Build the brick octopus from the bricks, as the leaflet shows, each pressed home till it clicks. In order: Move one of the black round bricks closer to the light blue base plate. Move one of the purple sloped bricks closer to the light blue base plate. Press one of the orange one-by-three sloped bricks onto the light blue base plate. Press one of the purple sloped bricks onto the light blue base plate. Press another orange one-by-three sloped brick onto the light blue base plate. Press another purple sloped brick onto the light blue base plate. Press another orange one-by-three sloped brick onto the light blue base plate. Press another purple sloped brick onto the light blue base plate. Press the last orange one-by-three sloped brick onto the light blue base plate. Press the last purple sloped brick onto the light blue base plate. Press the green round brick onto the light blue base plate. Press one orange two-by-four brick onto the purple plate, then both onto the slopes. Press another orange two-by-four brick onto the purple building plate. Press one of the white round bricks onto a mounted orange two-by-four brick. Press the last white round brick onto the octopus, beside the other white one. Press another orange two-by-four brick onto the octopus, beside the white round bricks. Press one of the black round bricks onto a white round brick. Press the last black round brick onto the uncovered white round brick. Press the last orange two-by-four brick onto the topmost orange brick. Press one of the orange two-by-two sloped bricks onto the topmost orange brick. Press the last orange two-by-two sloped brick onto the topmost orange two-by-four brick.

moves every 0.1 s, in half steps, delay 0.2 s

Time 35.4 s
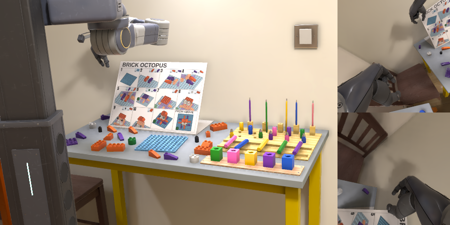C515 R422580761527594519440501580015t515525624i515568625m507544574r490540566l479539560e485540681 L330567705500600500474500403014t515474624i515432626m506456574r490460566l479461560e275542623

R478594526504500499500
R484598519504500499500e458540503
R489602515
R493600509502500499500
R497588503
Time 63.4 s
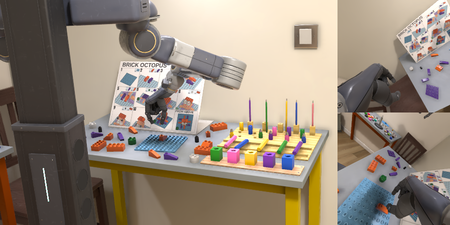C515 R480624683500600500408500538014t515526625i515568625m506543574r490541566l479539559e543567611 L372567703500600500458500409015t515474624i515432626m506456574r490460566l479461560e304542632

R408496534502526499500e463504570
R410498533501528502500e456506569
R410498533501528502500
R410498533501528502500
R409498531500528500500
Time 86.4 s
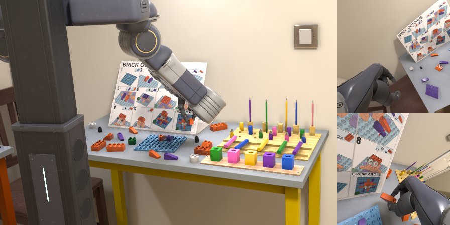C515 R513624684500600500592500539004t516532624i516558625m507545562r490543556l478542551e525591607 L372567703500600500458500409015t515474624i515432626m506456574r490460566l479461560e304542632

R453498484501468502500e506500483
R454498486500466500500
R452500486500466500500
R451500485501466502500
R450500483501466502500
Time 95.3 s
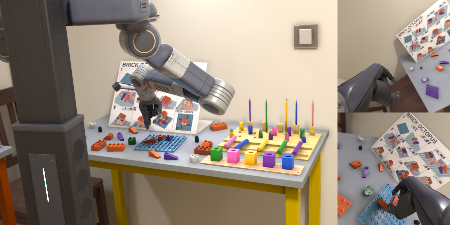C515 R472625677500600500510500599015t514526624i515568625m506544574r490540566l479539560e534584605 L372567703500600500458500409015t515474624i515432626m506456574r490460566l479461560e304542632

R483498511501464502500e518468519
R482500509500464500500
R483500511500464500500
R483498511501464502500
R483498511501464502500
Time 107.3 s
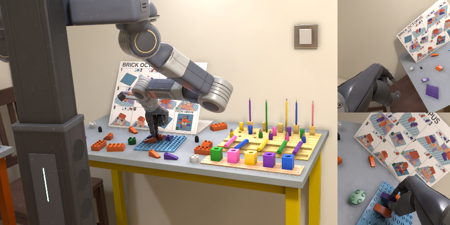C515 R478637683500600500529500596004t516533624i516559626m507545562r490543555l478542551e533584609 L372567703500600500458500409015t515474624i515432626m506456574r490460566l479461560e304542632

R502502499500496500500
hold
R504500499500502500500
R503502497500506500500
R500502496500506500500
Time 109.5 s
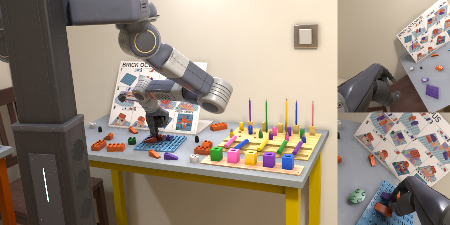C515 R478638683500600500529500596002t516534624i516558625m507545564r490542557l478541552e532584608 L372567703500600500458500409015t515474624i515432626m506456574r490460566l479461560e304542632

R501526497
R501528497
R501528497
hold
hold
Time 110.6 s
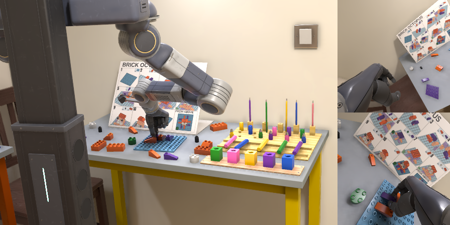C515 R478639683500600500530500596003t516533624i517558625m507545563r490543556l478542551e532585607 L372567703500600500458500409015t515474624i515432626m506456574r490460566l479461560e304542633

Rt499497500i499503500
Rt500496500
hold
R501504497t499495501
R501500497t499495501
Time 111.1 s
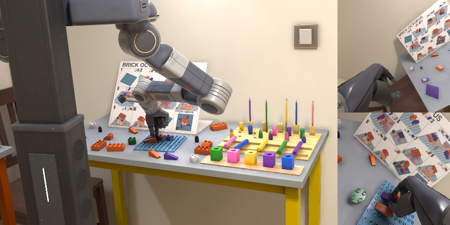C515 R478639683500600500530500596005t516533623i515562625m507545563r490543556l478542551e532585608 L372567703500600500458500409015t515474624i515432626m506456574r490460566l479461560e304542632

R501492497t499495501
R501484497t499496500e507492506
R502476499t500498500e507490508
R500470500t500501500i500501500m500500502r500499502l500499501e505490507
R499468498t500503501m500499505r500498503l500498504e505492507
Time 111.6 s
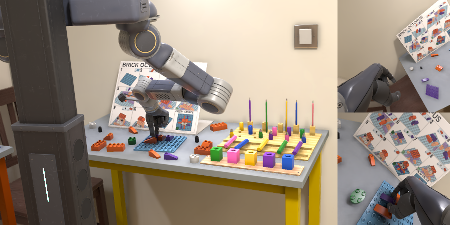C515 R478637683500600500529500596011t515527624i515563626m507545563r490543556l478542551e533584608 L372567703500600500458500409015t515474624i515432626m506456574r490460566l479461560e304542632

R499472498m500497506r500497504l501497504
R501480497m500499506r500499506l501499505
R501490497r500499505
Rm499501504r500500504l500500503
hold
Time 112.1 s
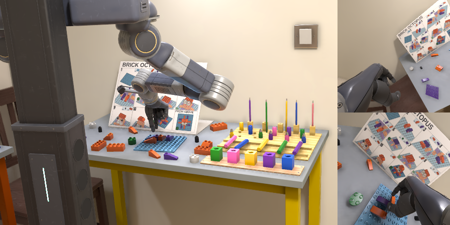C515 R478630683500600500529500596009t515530624i515564626m507542569r490540561l479539555e534582610 L372567703500600500458500409015t515474624i515432626m506456574r490460566l479461560e304542632

Rr500500502l500500502
Rm500500502
hold
R499490498 L509494496t500501500i500499499
R501470497 L524488495
R503446497 L544496492500502500500i500499500
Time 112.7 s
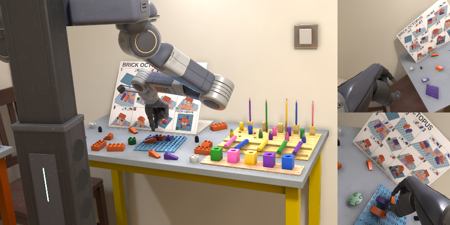C515 R478630683500600500529500596009t515530624i515564626m506543574r490540566l478540559e534582610 L372567703500600500458500409015t515474624i515432626m506456574r490460566l479461560e304542632

R505428496e512476519 L563518486500504500500
R509414495e516468524 L579538482500506500500
R514404492500498500500e518466519 L586548478500506500500
R525404486500496500500e523464508 L588552472500506500500
R535408480500496500500e526462496 L587554469502506499500
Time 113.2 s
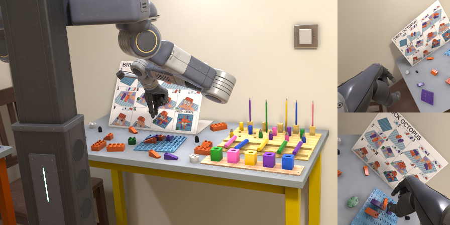C515 R479616683500600500530500596009t515530624i515564626m506543574r490540566l478540559e536577614 L383569701500600500456500410016t515475624i515431625m506456574r490460566l479461560e306540643

R548414475500496500500e531464475 L585554465502506499500
R559424469500492500500e532466451 L584552461500508500500
R568434465500490500500e532472432 L582552457500508500500
R574440463500490500500e526478423 L583550453500508500500
R575440460500490500500e519480422 L582548451500508500500
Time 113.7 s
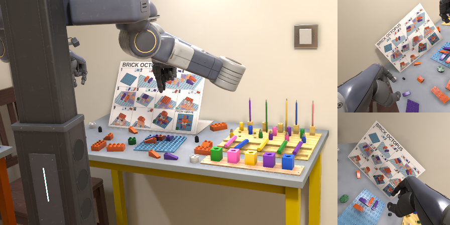C515 R490589677500600500525500597009t515530624i515564626m506543574r490540566l478540559e544567609 L410585693500600500450500414016t515475624i515431625m506456574r490460566l479461560e318543663

R575440460500490500500e510482427 L579548450500506500500
R574442463498492501500e509482434 L578546446502508499500
R574444463498492501500e505482440 L577546444502508499500
R569450462500490500500 L577544444500508500500
R560464466500492500500 L578542442500510500500
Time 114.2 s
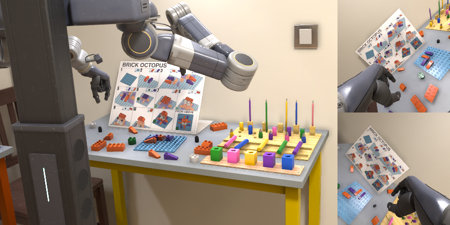C515 R511573667500600500516500599009t515530624i515564626m506543574r490540566l478540559e549562588 L433599680500600500443500418016t515475624i515431625m506456574r490460566l479461560e342552682

R544486476500494500500 L577540438500510500500e608536512
R525508486 L574538437500510500500e607530504
R510514492 L574536437500510500500e603530494
R501508497 L574534435499510498500e599526485
L572532431499510498500e595524478
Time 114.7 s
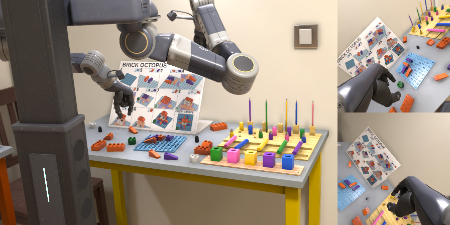C515 R525565660500600500509500600009t515530624i515564626m506543574r490540566l478540559e547562577 L453610666499600500437500422016t515475624i515431625m506456574r490460566l479461560e373563688

L569534430501512497500e589524470
L560536438501512497500e573522467
L545540450500508500500e554518473
L528540468499506498500
L511534485
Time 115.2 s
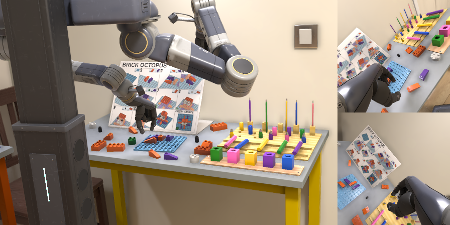C515 R526567660500600500509500600009t515530624i515564626m506543574r490540566l478540559e547563576 L473620648500600500429500429016t515475624i515431625m506456574r490460566l479461560e398570681

L502522495
L499510498500500500500
hold
hold
hold
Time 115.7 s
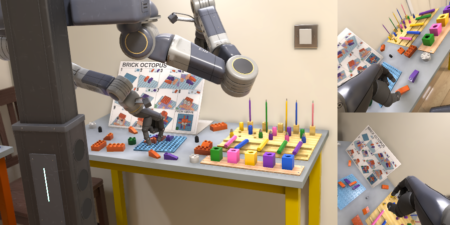C515 R526567660500600500509500600009t515530624i515564626m506543574r490540566l478540559e547563576 L479629642500600500427500432016t515475624i515431625m506456574r490460566l479461560e402573678

hold
R495498498
L496498500
hold
hold
hold
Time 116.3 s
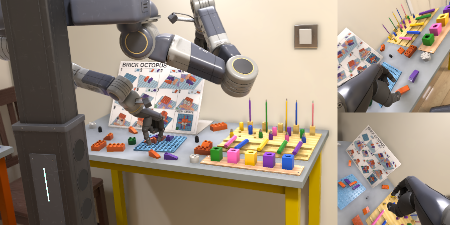C515 R526567660500600500510500600009t515530624i515564626m506543574r490540566l478540559e547563576 L479629642500600500427500432016t515475624i515431625m506456574r490460566l479461560e402573678

L497512499500502500500
L495526498
L495532498500502500500
L497532499e497506497
L497528499e499504498
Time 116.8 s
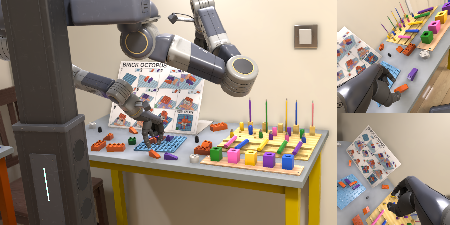C515 R526567660500600500510500600009t515530624i515564626m506543574r490540566l478540559e547563576 L479633642500600500426500433016t515475624i515431625m506456574r490460566l479461560e401574677

L497524499
L497518499
L497512499
L497506499
hold
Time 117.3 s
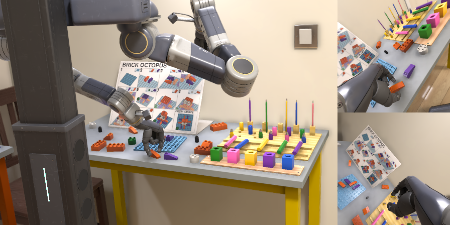C515 R526567660500600500510500600009t515530624i515564626m506543574r490540566l478540559e547563576 L479640642500600500426500433016t515475624i515431625m506456574r490460566l479461560e401576676

hold
Lt500496500i500504500
Lt500495500i500505500
Li500505500
Lt500496500i500506500
Lt500497500i500506500
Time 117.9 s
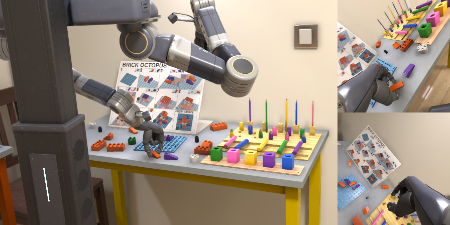C515 R526567660500600500510500600009t515530624i515564626m506543574r490540566l478540559e547563576 L479640642500600500426500433010t515471624i515435626m506456574r490460566l479461560e401577676

Lt500497500i501506500
Lt500496500
Lt501497499i501504498
Lt501493498i501508497m500500498r500500498l500499498
Lt501489497i502512496m500500497r500500497l501500497
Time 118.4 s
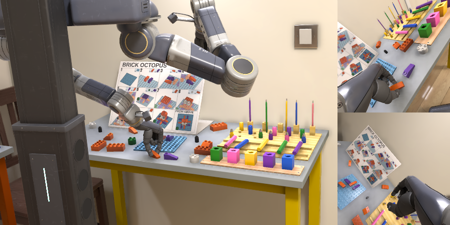C515 R526567660500600500510500600009t515530624i515564626m506543574r490540566l478540559e547563576 L479640642500600500426500433005t515468625i516441626m506456574r490460566l479461560e401577676

Lt501489497i501510497m500500497r500500497l501500497
Lt501488496i502511496m500500497r500500497l501499497
Lm500500497r500500497l501500498
Lm500500497r500500497l500500498
Lt501489497m500500497r500500497l500500498
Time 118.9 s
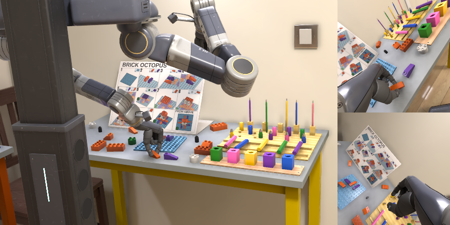C515 R526567660500600500510500600009t515530624i515564626m506543574r490540566l478540559e547563576 L479640642500600500426500433004t515467624i516442625m506456570r490460562l479460556e401577676

L497498499
L497492499m500500497r500499497l500499498
L497484499
L498478501i501510497m500500497l500499498
L500472500t502488497r499499499
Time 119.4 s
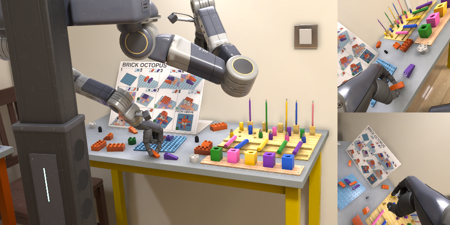C515 R526567660500600500510500600009t515530624i515564626m506543574r490540566l478540559e547563576 L478640642500600500426500433004t515468624i516442625m506456566r491460558l479460553e401577676

L499466498e505484509
L497464499e505482509
L504462509500496500500t501489497i502512496m500499499r500498499l500499500e505484509
L509466522500490500500e507488506
L520476540500480500500e510490503
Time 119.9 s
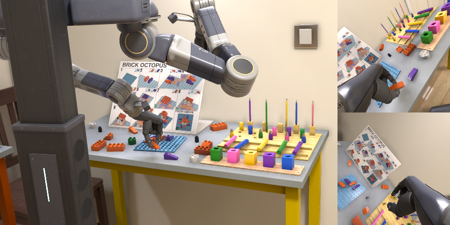C515 R526567660500600500510500600009t515530624i515564626m506543574r490540566l478540559e547563576 L479631642500600500426500433004t515467624i516441626m506456564r490459557l478459551e401573678

L529486558500472500500e514494497
L531494563500468500500e518496495
L531498563502468499500e521496494
L531498563502468499500e522494491
L530498561500468500500e526494490
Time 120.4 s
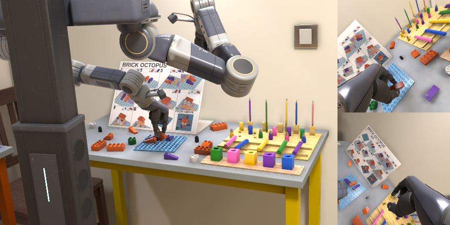C515 R526567660500600500510500600009t515530624i515564626m506543574r490540566l478540559e547563576 L486626656499600500444499417004t515467624i516441626m506455563r490457556l478458551e404571678

L525506555500472500500e524496489
L522514545502478499500e520498490
L513518529501486497500
L505520513501494497500
L500512504
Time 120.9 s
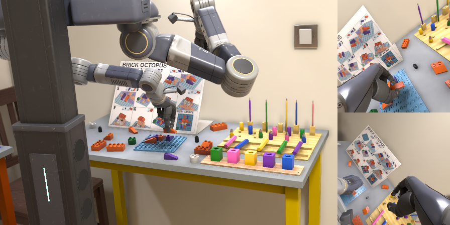C515 R526567660500600500510500600009t515530624i515564626m506543574r490540566l478540559e547563576 L493628670499600500465499406004t515467624i516441626m506455563r490457556l478458551e411570675

L497504499
hold
hold
L497506497
L496512495
L496514495
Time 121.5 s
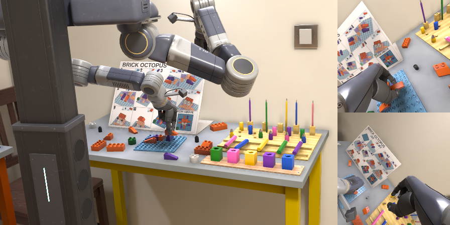C515 R526567660500600500510500600009t515530624i515564626m506543574r490540566l478540559e547563576 L494631672500600500468500405004t515467624i516441626m506455563r490457556l478458551e411571674

L499512496
L499514496
L497516499
L494514502
L493510505
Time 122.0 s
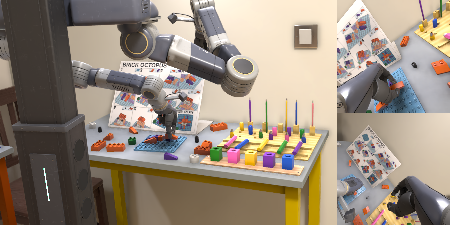C515 R526567660500600500510500600009t515530624i515564626m506543574r490540566l478540559e547563576 L494635672500600500468500405004t515467624i516441626m506455563r490457556l478458551e411573673

L495506504
hold
L498500501500498500500
L498500501500496500500
L500500500500500500500
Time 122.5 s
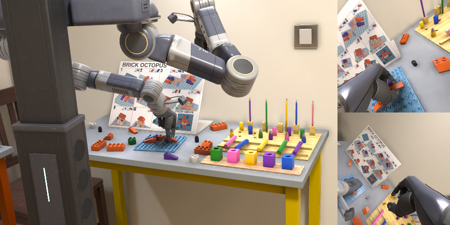C515 R526567660500600500510500600009t515530624i515564626m506543574r490540566l478540559e547563576 L493638672500600500468500405004t515467624i516441626m506455563r490457556l478458551e411574673

L499500498500504500500
L499500496500504500500
hold
L496500495500498500500
L494500496500496500500
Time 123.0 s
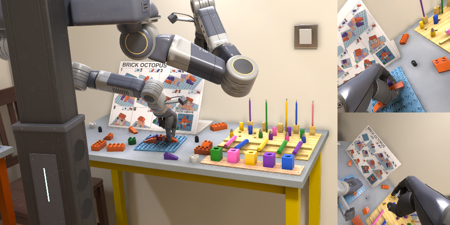C515 R526567660500600500510500600009t515530624i515564626m506543574r490540566l478540559e547563576 L494638673500600500467500406004t515467624i516441626m506455563r490457556l478458551e411574673

L494500500
hold
L497500503500502500500
L500502504500506500500
L500502500502502499500e503494501
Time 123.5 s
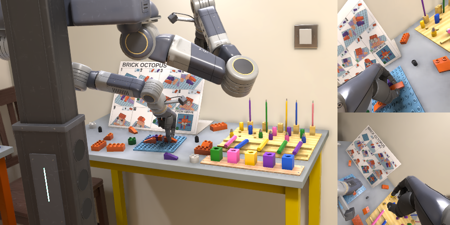C515 R526567660500600500510500600009t515530624i515564626m506543574r490540566l478540559e547563576 L493638672500600500469500405004t515467624i516442626m506455563r490457556l478458551e411574673

hold
L499502496500498500500
hold
hold
Lt503479492i503520492m500501501r500500501
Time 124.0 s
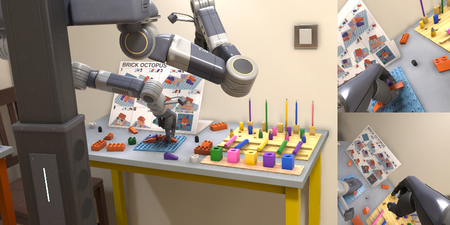C515 R526567660500600500510500600009t515530624i515564626m506543574r490540566l478540559e547563576 L493638673500600500467500406004t515467624i516442626m506455563r490457556l478458551e411574673

L499502498t505468485i506531484l501501501
L499508498t506463481i508535480
L499514498i508536479l500500499
L497518499m500499499r500500499
L497522499
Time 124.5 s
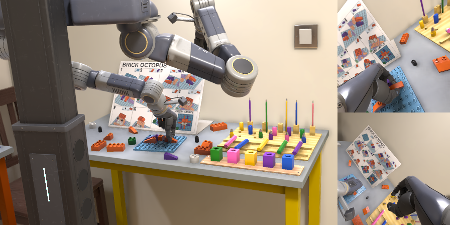C515 R526567660500600500510500600009t515530624i515564626m506543574r490540566l478540559e547563576 L493639673500600500468500405002t515466624i516442625m507456564r490457557l479459552e411574673

L497526499t505464482i508536479
L497530497
L497532497
hold
hold
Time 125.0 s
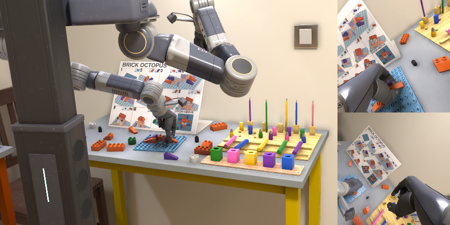C515 R525567659500600500510500600009t515530624i515564626m506543574r490540566l478540559e546563576 L493639673501600501468501405003t515466624i516443625m507455563r490457556l478458551e411574672

L497518497
L497506497t503472488i505528486
L497504497t501490497i502510497
Lt500501500i500499500
L497504497t500502500i499498500
Lt500502500i499497500
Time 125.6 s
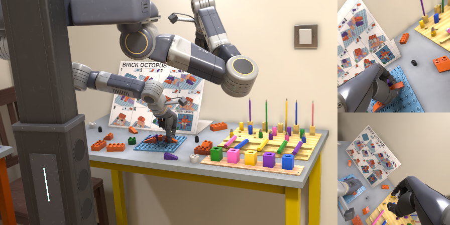C515 R526567660500600500510500600009t515530624i515564626m506543574r490540566l478540559e547563576 L493639673500600500468500405004t515467624i516442625m507455563r490457556l478458551e411574673

Lt500503500i499496500
Lt500504500i499494500m500502503r500501502l500501504
Li499493500m500501504r500502506l500501503
L497502497i499493501m500500506r500501504l501502505
L497498499t500503501i499494501m500500504l501501502
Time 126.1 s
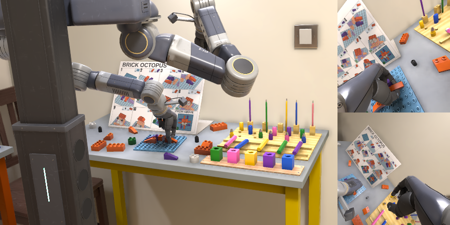C515 R526567660500600500510500600009t515530624i515564626m506543574r490540566l478540559e547563576 L493639673500600500467500405008t515470624i516439625m507455563r490457557l478459551e411574673

L497490499t500500501i499495501m500502505r500500502l501502503
L498482501t500499500m500501504l501501503e503488507
L497476499i500502500m500501503r500500502
L497482499t500499500m500500502r500500502
Lt500496500i500505500m499499502r500501503l500500502
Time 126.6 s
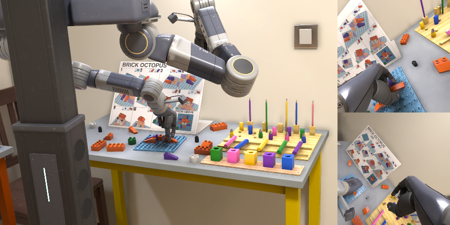C515 R526567660500600500510500600009t515530624i515564626m506543574r490540566l478540559e547563576 L493636673500600500468500405013t515472624i515432626m507457572r490459563l479461558e411573673

L499496498t500499500i500502500
L500494496t501491498i502509498m500499500r500500501l500499500
Lt500497500i500504500m500500501r500500501l500499500
Lt500497500i500504500
Lt500499501i500502501
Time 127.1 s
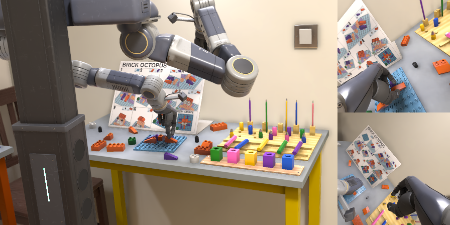C515 R526567660500600500510500600009t515530624i515564626m506543574r490540566l478540559e547563576 L493634672500600500467500405004t515467624i516439625m506456574r490460565l479461559e411572674

Lt500497500i501505500
Lt500496500i501505500
Lt500496500i501505500
Lt499496500i500505500
Lt499496500i500504500
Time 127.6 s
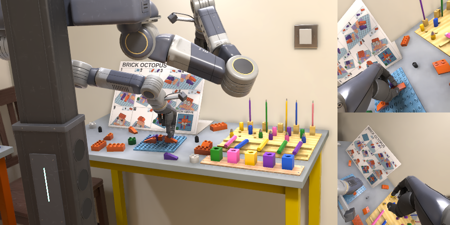C515 R526567660500600500510500600009t515530624i515564626m506543574r490540566l478540559e547563576 L493634672500600500468500405000t515463624i516445626m506457575r490460566l479461559e411572674

Lt500496500
Lt501490497i502512496m500500499r500500499
L497504499t503476489i505526488m500500497r500500497l500500498
L497510499t502483493i503519492l501500497
L497514499t501493497i501507497m500500497r500500497
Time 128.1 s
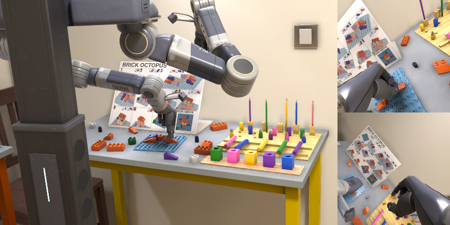C515 R526567660500600500510500600009t515530624i515564626m506543574r490540566l478540559e547563576 L493634672500600500468500405000t515459625i517448626m506457575r490460566l479461559e411572674

L497516499t501498499i500503499m500500497r500500497l501499498
L497518497t501492497i500508497m500500497l500500498
L495522498t502490497i502509497m500500497r499499498l500500498
L495524498t502488496i502510496
L492528497t502486496i502511496m500499500
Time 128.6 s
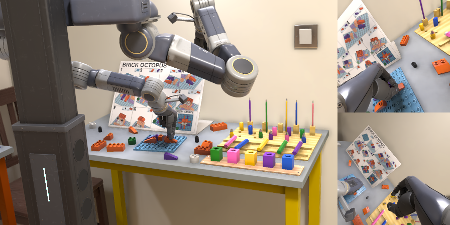C515 R526567659500600500510500600009t515530624i515564626m506543574r490540566l478540559e547563576 L494636672501600501467501405000t514461624i517451625m506457569r491460561l479460556e411573673

Lt502487496i501509496m500500501r500500501l500500501
Lt503484495i501513495
Lt503484494i501514494
Lt503482494i502517493r500499499
L489524500t504481493i503518492m500500499l500500499
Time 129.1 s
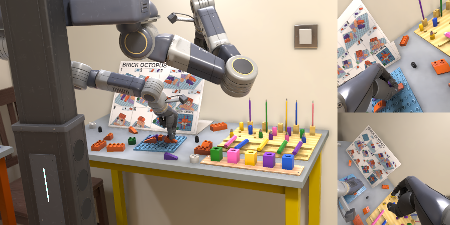C515 R526567659500600500510500600009t515530624i515564626m506543574r490540566l478540559e547563576 L495637672501600501467501406000t513460624i518451625m506457569r490459561l479460555e411573673

L487516501t505481492i504519491
L488508502t505480492i504520491
L491502499t505479491i504521490r500500499
L493496498t505477490i504521489m500499499l501499499
L495490498t504493499i501504499
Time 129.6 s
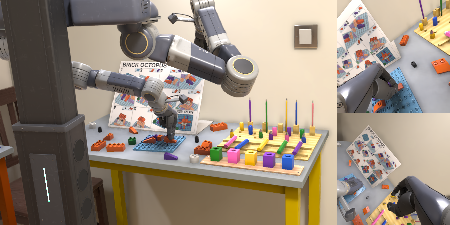C515 R526567660500600500510500600009t515530624i515564626m506543574r490540566l478540559e547563576 L494637672500600500467500405000t512459624i517451625m506457568r490458560l478460555e411574673

L497484497t504491498i501506498m500500501r500500501l501500501e502488506
L499482498t504495499i500503499m500501502r500500502
L497482499t502503500i499496500m500501505r500500503l500500503
L497478499t502508500i498489501m500500506r500499503l500500503
L499474498t502507500i498487501r500500502
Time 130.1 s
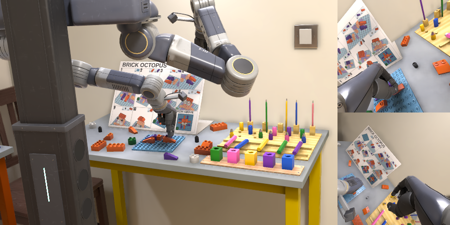C515 R526567660500600500510500600009t515530624i515564626m506543574r490540566l478540559e547563576 L493634672500600500468500405000t513459625i517449625m506456568r490459561l479460555e411572674

L498468490r500500502l500500502
L497466475t500499500i500500499
L496472450t500506500i500495499r500501501l500501501
L493482428t500508500i500493499r500501501e524498484
L491490416t500508500e530500478
